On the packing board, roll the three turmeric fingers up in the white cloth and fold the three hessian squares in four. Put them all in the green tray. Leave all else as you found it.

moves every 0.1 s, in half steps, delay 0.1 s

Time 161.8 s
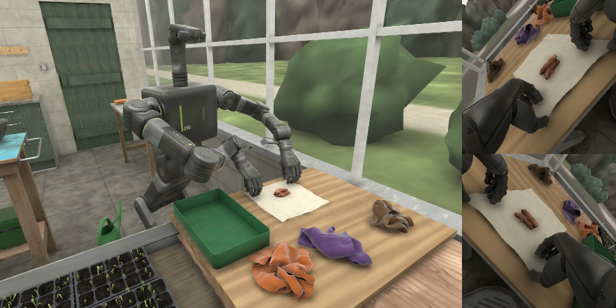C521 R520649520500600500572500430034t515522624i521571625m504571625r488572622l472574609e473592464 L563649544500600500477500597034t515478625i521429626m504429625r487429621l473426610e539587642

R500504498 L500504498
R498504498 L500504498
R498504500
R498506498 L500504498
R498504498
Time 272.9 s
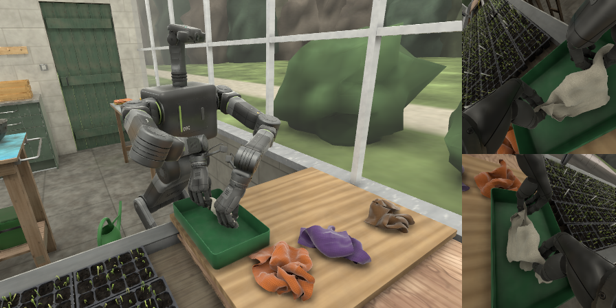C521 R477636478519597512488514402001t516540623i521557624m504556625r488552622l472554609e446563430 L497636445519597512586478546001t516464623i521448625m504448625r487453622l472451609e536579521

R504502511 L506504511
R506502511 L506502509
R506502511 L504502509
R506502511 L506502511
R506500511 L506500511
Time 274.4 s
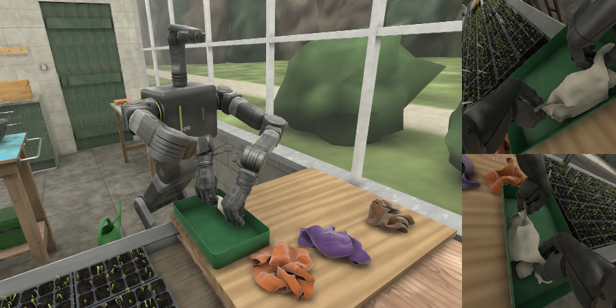C521 R482638485519597512488514402001t516540623i521557624m504556625r488552622l472554609e456563436 L502638452519597512586478546001t516464623i521448625m504448625r487453622l472451609e543581527

R506502511e514496508 L506502509
R504504511e509506506 L504504509
R502504510e507508505 L504504509
R502506508 L502506508
R501508506 L499508506
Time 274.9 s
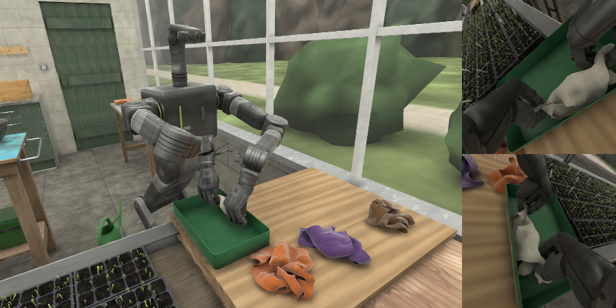C521 R483640488519597512488514402001t516540623i521557624m504556625r488552622l472554609e459564438 L504640455519597512586478546001t516464623i521448625m504448625r487453622l472451609e544582529

R499508506 L499508506
R497510505 L499508506
R497508505 L499508504
R499506504 L499508504
R501504504
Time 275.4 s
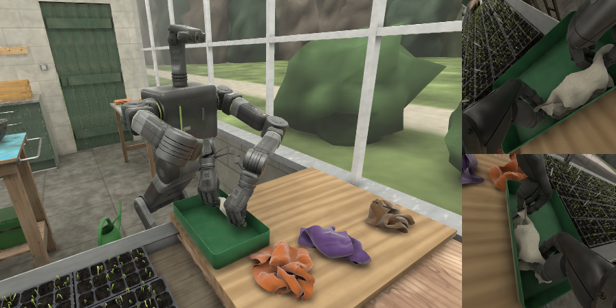C521 R483642488519597512488514402001t516540623i521557624m504556625r488552622l472554609e460566439 L504642456519597512586478546001t516464623i521448625m504448625r487453622l472451609e544584530

hold
R498498502
hold
hold
hold
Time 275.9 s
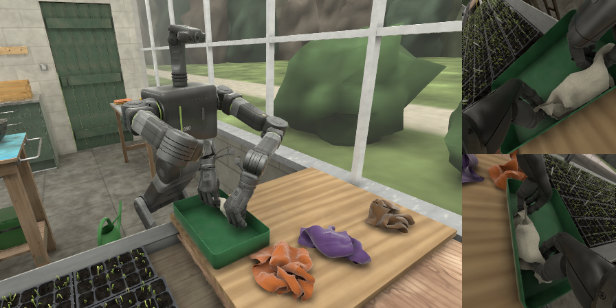C521 R483643489519597512488514402001t516540623i521557624m504556625r488552622l472554609e460567439 L503643456519597512586478546001t516464623i521448625m504448625r487453622l472451609e544584530

hold
R500500502 L500500502
R500502502 L500502502
R500504502 L500504502
R500506502 L500508502
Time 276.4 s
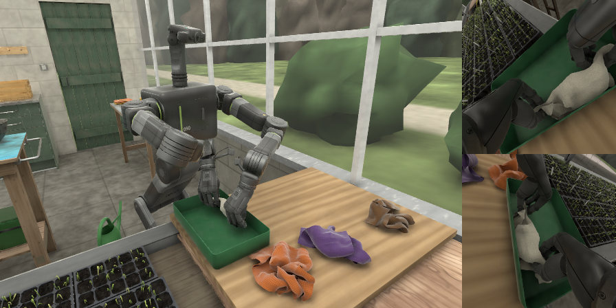C521 R484644489519597512488514402001t516540623i521557624m504556625r488552622l472554609e460567439 L504643456519597512586478546001t516464623i521448625m504448625r487453622l472451609e544584530

R502508502 L502510502
R502510502 L502510502
R500508502 L500506502
R500504502 L501504504
R500502502 L500502502
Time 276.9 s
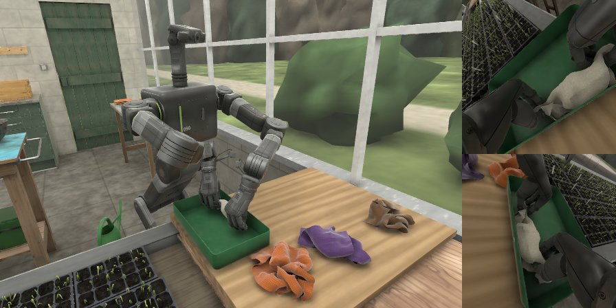C521 R484646489519597512488514402001t516540623i521557624m504556625r488552622l472554609e460569440 L504646456519597512586478546001t516464623i521448625m504448625r487453622l472451609e544585530

L500500502
hold
hold
R498498500 L496498501
R498498498t500501500i500499500m500501500r500503500l500502500 L494500499t500495499i500502499m500500499r500497500l500498500
